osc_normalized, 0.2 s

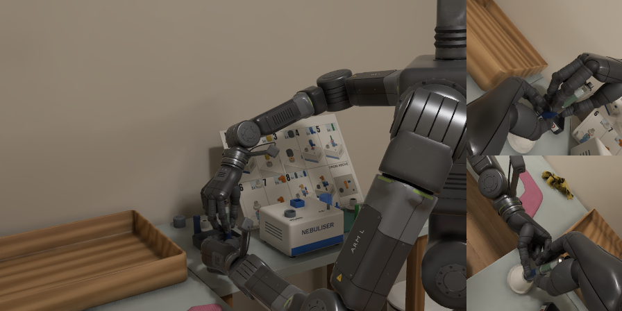R 481 -65 110, -3 1 -100, 27 96 0, 14, tips 15 29 125, 24 57 126, 6 59 126, -10 40 66, -22 39 60. L 483 -60 77, 16 -98 -10, -99 -16 0, 12, tips 13 -32 124, 17 -59 125, 5 -60 125, -10 -43 56, -22 -42 51. Base. Camera -38 1088 600, 38 -89 -25, -92 -38 -5

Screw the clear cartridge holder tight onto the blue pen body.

[0.000, 0.000, 0.000, 0.000, 0.000, 0.000, 1.00, 0.012, 0.117, -0.036, -0.010, -0.034, -0.021, 0.000, -0.032, -0.021, 0.000, 0.000, -0.018, 0.005, 0.000, -0.019, 0.000, 0.000, 0.000, 0.000, 0.000, 0.000, 0.99, 0.000, 0.000, 0.000, 0.000, 0.000, 0.000, 0.000, 0.000, 0.000, 0.000, 0.000, 0.000, 0.000, 0.000, 0.000, 0.000, 0.000, 0.000]
